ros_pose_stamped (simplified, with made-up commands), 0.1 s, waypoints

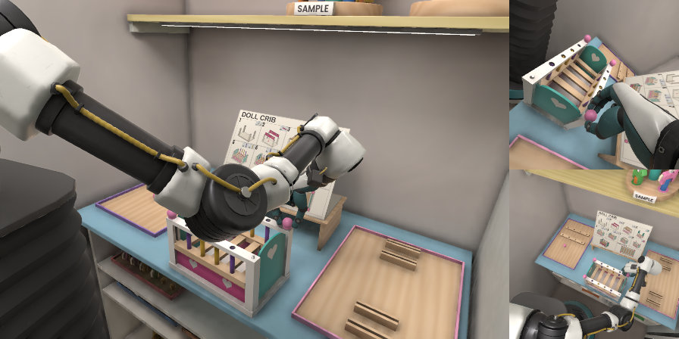R 426 -443 181, 0 0 -100, 19 98 0, 21, tips 15 27 125, 24 63 125, 6 63 126, -10 40 66, -21 39 60. Base. Camera -224 -593 601, 86 32 -40, 36 -93 3
pose: {position: {x: 0.4265, y: -0.4433, z: 0.1810}, orientation: {x: -0.093, y: -0.996, z: 0.000, w: 0.001}}
gripper: {position: 0.0212}
thumb: {thumb_x: 0.0146, thumb_y: 0.0268, thumb_z: 0.1245}
index: {index_x: 0.0238, index_y: 0.0629, index_z: 0.1254}
middle: {middle_x: 0.0060, middle_y: 0.0630, middle_z: 0.1259}
ring: {ring_x: -0.0098, ring_y: 0.0405, ring_z: 0.0662}
little: {little_x: -0.0215, little_y: 0.0387, little_z: 0.0599}
base: {forward: 0.0000, left: 0.0000, turn_left: 0.000}

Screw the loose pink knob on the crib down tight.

pose: {position: {x: 0.4272, y: -0.4452, z: 0.1810}, orientation: {x: -0.249, y: -0.969, z: 0.001, w: 0.002}}
gripper: {position: 0.0059}
thumb: {thumb_x: 0.0157, thumb_y: 0.0344, thumb_z: 0.1230}
index: {index_x: 0.0236, index_y: 0.0614, index_z: 0.1251}
middle: {middle_x: 0.0061, middle_y: 0.0612, middle_z: 0.1243}
ring: {ring_x: -0.0098, ring_y: 0.0405, ring_z: 0.0652}
little: {little_x: -0.0217, little_y: 0.0397, little_z: 0.0586}
base: {forward: -0.0003, left: 0.0001, turn_left: 0.000}
